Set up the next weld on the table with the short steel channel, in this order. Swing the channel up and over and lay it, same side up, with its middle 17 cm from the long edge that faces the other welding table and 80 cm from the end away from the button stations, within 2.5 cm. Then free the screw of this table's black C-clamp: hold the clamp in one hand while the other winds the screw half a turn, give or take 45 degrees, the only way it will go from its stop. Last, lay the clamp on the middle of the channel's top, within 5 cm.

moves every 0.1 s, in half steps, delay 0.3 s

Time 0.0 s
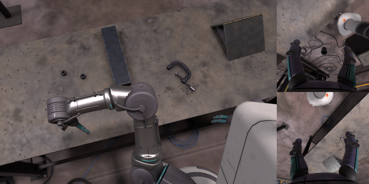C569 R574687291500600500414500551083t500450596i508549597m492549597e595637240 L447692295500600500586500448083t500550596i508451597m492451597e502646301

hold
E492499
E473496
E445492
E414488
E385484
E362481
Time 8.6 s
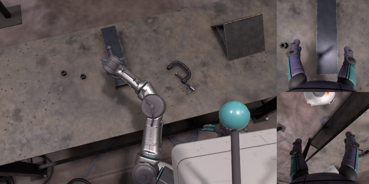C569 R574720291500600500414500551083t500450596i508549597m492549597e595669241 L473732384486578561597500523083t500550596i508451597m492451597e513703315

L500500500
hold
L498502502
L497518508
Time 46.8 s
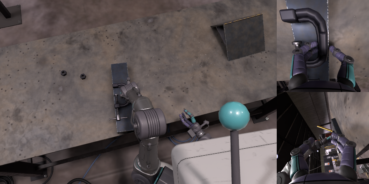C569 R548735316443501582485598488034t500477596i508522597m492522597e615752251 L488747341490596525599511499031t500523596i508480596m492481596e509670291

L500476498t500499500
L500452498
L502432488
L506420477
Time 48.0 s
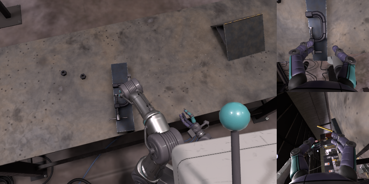C569 R548735316443501582485598488034t500477596i508522597m492522597e615752251 L490718331490596525599511499038t500525596i508476597m492476596e520664273

hold
hold
hold
hold
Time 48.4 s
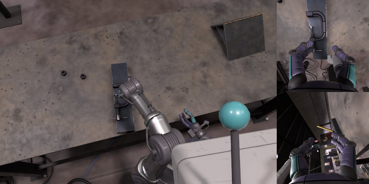C569 R548735316443501582485598488034t500477596i508522597m492522597e615752251 L490717331490596525599510499038t500525596i508476597m492476596e521664273

hold
hold
hold
hold
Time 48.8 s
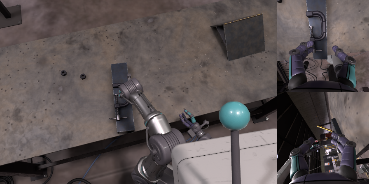C569 R548735316443501582485598488034t500477596i508522597m492522597e615752251 L490717331490596525599511499038t500525596i508476597m492476596e520664273

done
